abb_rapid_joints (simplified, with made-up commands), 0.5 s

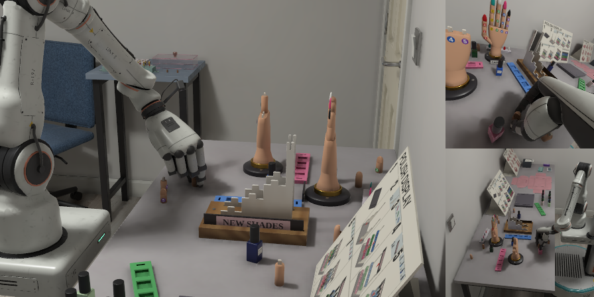R joints -69 7 127 -66 71 129, 357 346 22, 18 19 -97, 71 -71 0, 6, tips 22 45 177, 23 81 178, 9 64 89, -14 60 80, -31 60 72. Torso joints 389. Base. Camera 696 -1104 627, -17 93 -33, 98 18 -1
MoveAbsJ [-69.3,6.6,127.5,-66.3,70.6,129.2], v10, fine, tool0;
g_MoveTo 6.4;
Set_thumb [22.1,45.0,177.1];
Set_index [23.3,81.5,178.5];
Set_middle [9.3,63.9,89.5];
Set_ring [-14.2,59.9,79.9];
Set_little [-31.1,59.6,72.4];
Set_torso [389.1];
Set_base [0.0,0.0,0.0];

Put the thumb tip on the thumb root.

MoveAbsJ [-69.3,1.8,125.2,-65.9,77.0,121.2], v100, fine, tool0;
g_MoveTo 0.0;
Set_thumb [22.6,55.7,174.5];
Set_index [24.0,72.9,176.0];
Set_middle [9.3,64.4,88.9];
Set_ring [-14.7,60.9,79.1];
Set_little [-30.7,59.8,72.0];
Set_base [0.0,0.1,0.0];
